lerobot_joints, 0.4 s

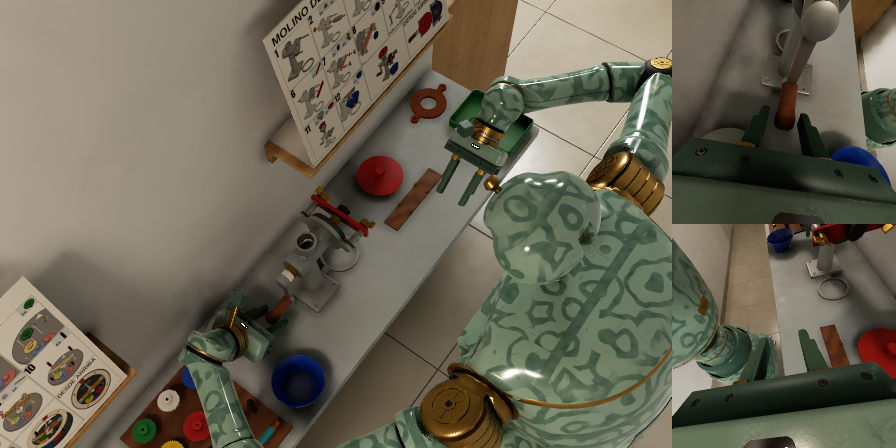R joints 39 76 -41 128 -82 64 -75, 369 -185 934, 0 79 -62, 100 0 0, 41. L joints 73 56 -77 86 -77 72 -98, 519 217 859, -1 -74 -67, -100 1 1, 41. Torso joints 271. Base. Camera -9 536 2315, 34 -34 -88, -79 -61 -7
{"right_j1.pos": 39.4, "right_j2.pos": 75.6, "right_j3.pos": -41.2, "right_j4.pos": 128.1, "right_j5.pos": -82.3, "right_j6.pos": 63.7, "right_j7.pos": -75.0, "right_grip.pos": 37, "left_j1.pos": 72.8, "left_j2.pos": 56.2, "left_j3.pos": -77.3, "left_j4.pos": 86.1, "left_j5.pos": -76.7, "left_j6.pos": 71.7, "left_j7.pos": -98.0, "left_grip.pos": 37, "t1.pos": 270.8, "forward.pos": 0.0, "left.pos": 0.0, "turn_left.pos": 0.0}

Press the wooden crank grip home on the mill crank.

{"right_j1.pos": 39.4, "right_j2.pos": 75.6, "right_j3.pos": -41.2, "right_j4.pos": 128.1, "right_j5.pos": -82.3, "right_j6.pos": 63.7, "right_j7.pos": -75.0, "right_grip.pos": 37, "left_j1.pos": 72.5, "left_j2.pos": 55.8, "left_j3.pos": -77.4, "left_j4.pos": 86.2, "left_j5.pos": -76.9, "left_j6.pos": 71.1, "left_j7.pos": -97.5, "left_grip.pos": 37, "t1.pos": 270.8, "forward.pos": 0.0, "left.pos": -0.1, "turn_left.pos": 0.0}
